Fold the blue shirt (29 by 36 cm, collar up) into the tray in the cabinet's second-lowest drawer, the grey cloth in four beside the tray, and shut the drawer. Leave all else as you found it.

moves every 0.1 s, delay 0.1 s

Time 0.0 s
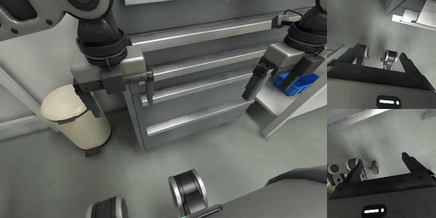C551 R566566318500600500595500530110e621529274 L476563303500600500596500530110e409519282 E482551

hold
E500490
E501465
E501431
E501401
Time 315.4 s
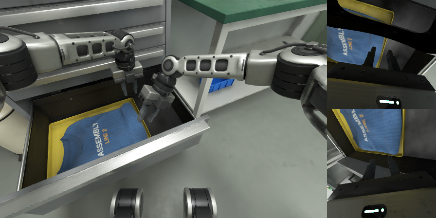C550 R481607326453581466574557535035e564540306 L464607363495600497590506543033e427534307 E500550

R500500500 L500500500500500500500
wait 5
R500498500 L500499500
R500495500e500494500 L500496500e500493500
R500491500e499490500 L500491500e500489500
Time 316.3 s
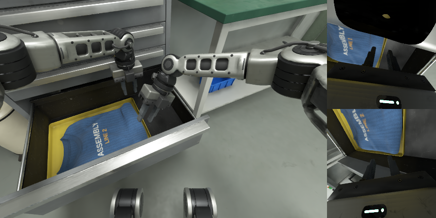C550 R481606325453581466574558535035e564539306 L464606363495600497590506543033e427534307 E500550

R500488500e499487500 L501487500e500486500
R500485500e500485500 L500485500e500484500
R500481500e500482500 L500481500e500481500
R500477500e500478500 L500477500e499478500
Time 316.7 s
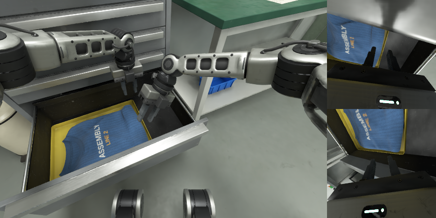C550 R481606326453581466574558535035e564538306 L464606363495600497590506544033e427532307 E500550

R500475500e501476500 L500475500e499477500
R500476500e501478500 L500476500e499478500
R500478500e500479500 L500477500e499479500
R501480500e500480500 L500479500e500479500
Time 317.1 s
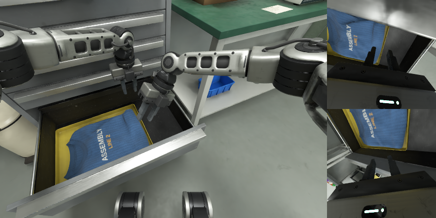C550 R481604326453581466574558535035e565538306 L464604363495600497590506543033e427532307 E500550

R500479500e500479500 L500479500e500478500
R500480500e500480500 L500481500e500480500
R500481500e499481500 L500482500e500482500
R500480500e499480500 L500481500e500480500
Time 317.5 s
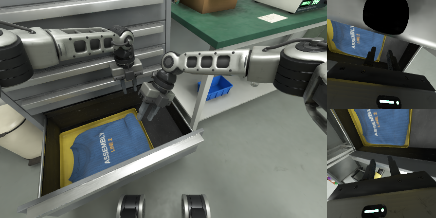C550 R481604326453581466574558535035e565538306 L464604363495600497590506544033e427532307 E500550

R500479500e499479500 L500478500e500478500
R500478500e500478500 L500477500e500477500
R500477500e500477500 L500477500e500477500
R500477500e500477500 L500477500e500477500
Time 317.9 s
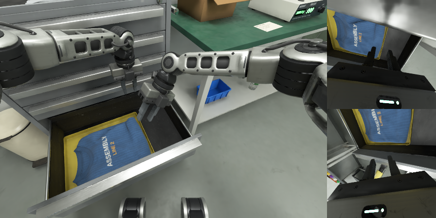C550 R481604325453581466574558535035e565538306 L464604363495600497590506543033e427532307 E500550

R500477500e500477500 L500477500e500477500
R500477500e500477500 L500477500e500477500
R500477500e500477500 L500477500e500477500
R500479500e500478500 L500479500e500478500
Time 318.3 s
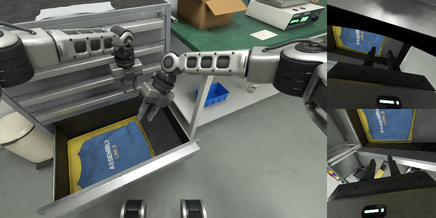C550 R481604325453581466574558535035e565538306 L464604363495600497590506543033e427532307 E500550

R500481500e500480500 L500481500e500480500
R500481500e500482500 L500481500e500482500
R500479500e500480500 L500479500e500480500
R500479500e500479500 L500479500e500479500
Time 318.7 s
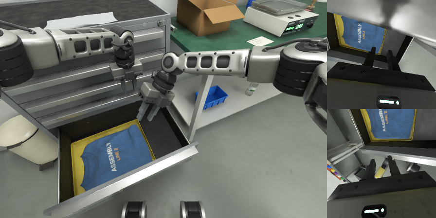C550 R481604325453581466574558535035e565538306 L464604363495600497590506543033e427532307 E500550

R500480500e500480500 L500480501e500480500
R500482500e499482500 L500482500e500482500
R500480500e500480500 L500480500e500480500
R500481500e499480500 L500481500e500480500
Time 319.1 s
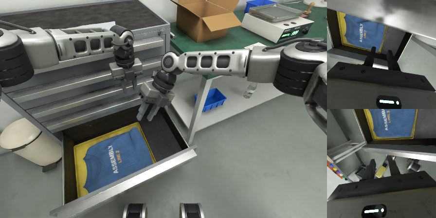C550 R481604325453581466574558535035e565538306 L464604363495600497590506543033e427532307 E500550

R500479500e500479500 L500479500e500479500
R500479500e500479500 L500479500e499479500
R500481500e500481500 L500480500e499481500
R500483500e500483500 L500483500e500482500
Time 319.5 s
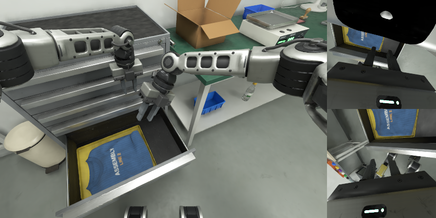C550 R481604326453581466574558535035e565538306 L464604363495600497590506543033e427532307 E500550

R500483500e500483500 L500483500e500483500
R500483500e500483500 L500483500e500483500
R500483500e500483500 L500483500e500483500
R500484500e500484500 L500484500e500484500
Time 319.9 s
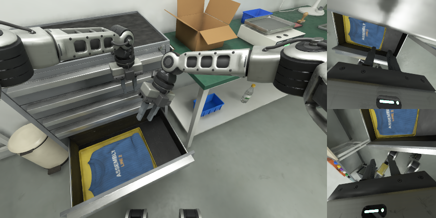C550 R481604325453581466574558535035e565538306 L464604363495600497590506543033e427532307 E500550

R500487500e499485500 L500487500e500486500
R500491500e498488500 L500491500e501488500
R500495500e499493500 L500495500e501492500
hold
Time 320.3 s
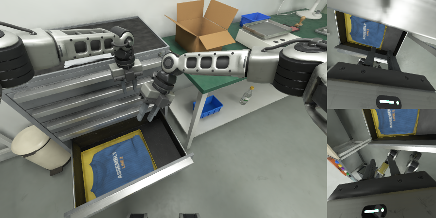C550 R481605326453581466574558535035e564538306 L464605363495600497590506544033e427533307 E500550

hold
hold
hold
hold
B500500499
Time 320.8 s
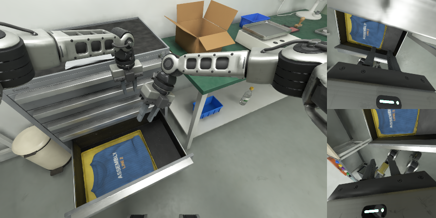C550 R481605325453581466574558535035e564538306 L464605363495600497590506543033e427532307 E500550

B500500496
B500500492
B499500488
B499500486
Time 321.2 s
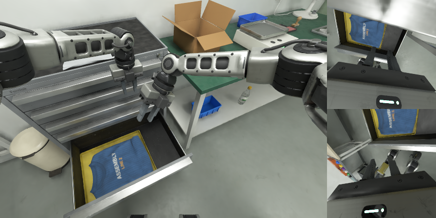C550 R481605325453581466574558535035e564538306 L464605363495600497590506543033e427532306 E500550

B499500488
B500500492
hold
hold
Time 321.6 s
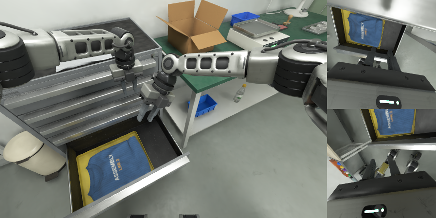C550 R481605326453581466574558535035e564538306 L464605363495600497590506544033e427532307 E500550

hold
B500500499
B500500497
B500500497
B500500497
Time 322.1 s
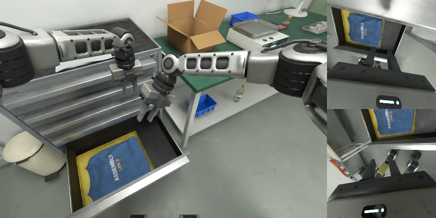C550 R481605326453581466574558535035e564538306 L464605363495600497590506543033e427532307 E500550

B500500496
B500500495
B499500495
B499500495
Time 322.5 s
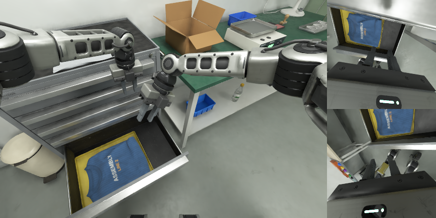C550 R481605326453581466574558535035e564538306 L464605363495600497590506543033e427532307 E500550

B500500494
B500500493
B500500493
B500500493
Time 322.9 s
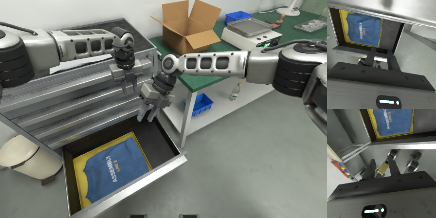C550 R481605325453581466574558535035e564538306 L464605363495600497590506543033e427532307 E500550

B500500493
B499500492
B499500492
B500500492
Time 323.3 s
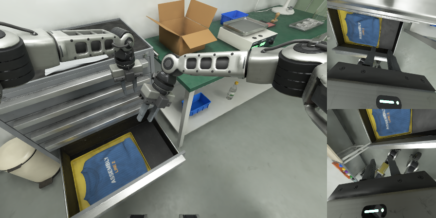C550 R481605325453581466574558535035e564538306 L464605363495600497590506544033e427532307 E500550

B500500492
B500500491
B500500491
B500500491
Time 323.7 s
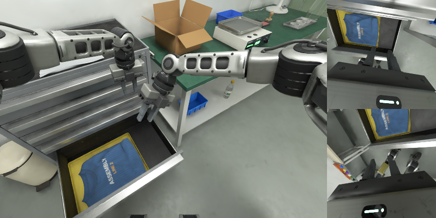C550 R481605325453581466574558535035e564538306 L464605363495600497590506543033e427532307 E500550

B499500491
B499500491
B500500491
B500500491
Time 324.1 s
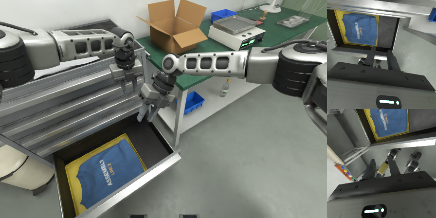C550 R481605326453581466574558535035e564538306 L464605363495600497590506543033e427532307 E500550

B500500491
L500500500 B499500492
B499500492
B500500492
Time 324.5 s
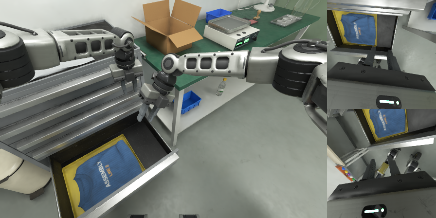C550 R481605326453581466574558535035e564538306 L464605363495600497590506544033e427532307 E500550

B500500492
B500500493
B499500493
B499500493
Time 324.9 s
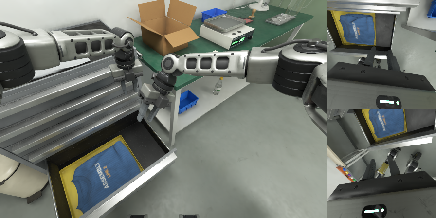C550 R481605325453581466574558535035e564538306 L464605363495600497590506544033e427532307 E500550

B500500493
B500500494
B500500495
B500500496
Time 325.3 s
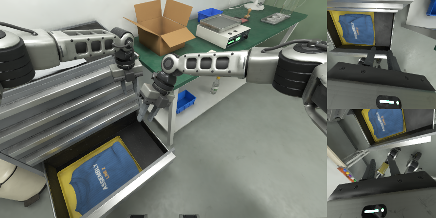C550 R481605325453581466574558535035e564538306 L464605363495600497590506543033e427532307 E500550

B500500496
B500500496
B500500496
hold
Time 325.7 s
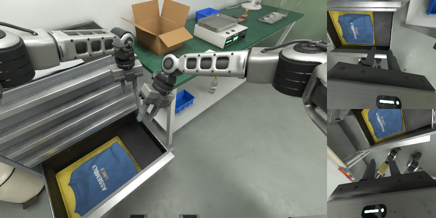C550 R481605325453581466574558535035e564538306 L464605363495600497590506543033e427532307 E500550

B500500498
hold
hold
B500500497
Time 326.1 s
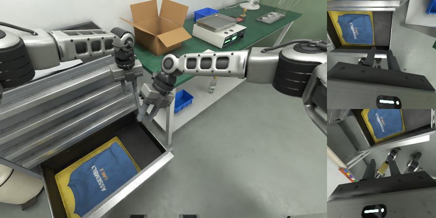C550 R481605326453581466574558535035e564538306 L464605363495600497590506543033e427532307 E500550

B499500485
B498500468
R502500500 L502500500 B498500453
B498500448
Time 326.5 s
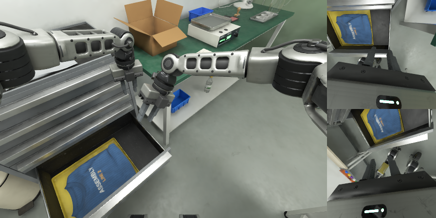C550 R482605325453581466574557535035e565538306 L464605363495600497590506544033e427532307 E500550

L501500500 B498500454
B499500469
R499499500
R498500500 L498500500
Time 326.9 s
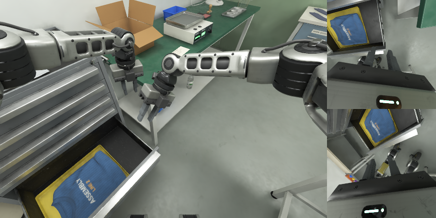C550 R482605326453581466574558535035e564538306 L464605363495600497590506544033e427533307 E500550

hold
R500500500
hold
hold
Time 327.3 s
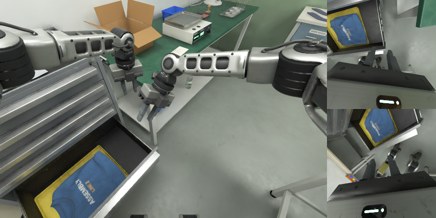C550 R481605325453581466574558535035e564538306 L464605363495600497590506543033e427532307 E500550

hold
E504499
E523495
E554489
E587482
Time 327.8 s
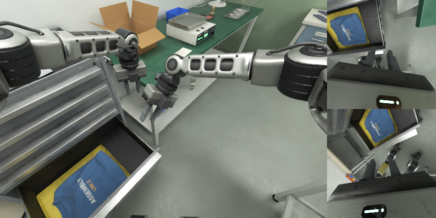C550 R486605326451581468575558532035e568538303 L470605364495600498592506539033e431533310 E503549

E610478
E616477
E604479
E574485
